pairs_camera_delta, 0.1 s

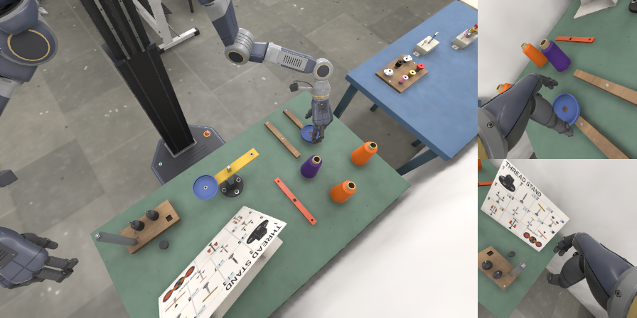R -389 210 510, 1 40 92, 78 56 -26, 48, tips 15 15 124, 24 78 125, 7 78 125, -10 40 66, -22 39 60. L 297 -126 959, 1 40 92, -18 -90 39, 96, tips 15 11 123, 24 -104 125, 6 -105 125, -10 -40 66, -21 -39 59. Base. Camera 900, -1 -40 -92

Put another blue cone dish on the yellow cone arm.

R: thumb thumb_x=+0 thumb_y=+1 thumb_z=+0 index index_x=+0 index_y=+0 index_z=+0 middle middle_x=+0 middle_y=-1 middle_z=+0 ring ring_x=+0 ring_y=+0 ring_z=+0 little little_x=+0 little_y=+0 little_z=+0 | L: position x=+8 y=-3 z=+7 rotation rx=+0.0 ry=+0.4 rz=+0.9 thumb thumb_x=+0 thumb_y=+0 thumb_z=+0 index index_x=+0 index_y=+0 index_z=+0 middle middle_x=+0 middle_y=+0 middle_z=+0 little little_x=+1 little_y=+0 little_z=-1 | base forward=+0 left=+0 turn_left=+0.0
